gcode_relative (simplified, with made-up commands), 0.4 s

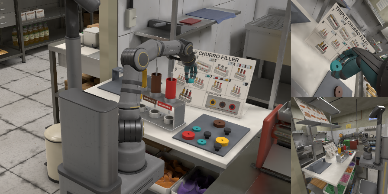R 569 37 202, 0 1 -100, 100 2 0, 32, tips 12 17 104, 20 61 105, 5 61 105. Base. Camera -981 -808 890, 74 53 -41, 59 -81 3

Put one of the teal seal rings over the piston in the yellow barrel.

G91 G1 X-39.0 Y76.4 Z47.8 A0.0 B-0.2 C3.5 S16.8
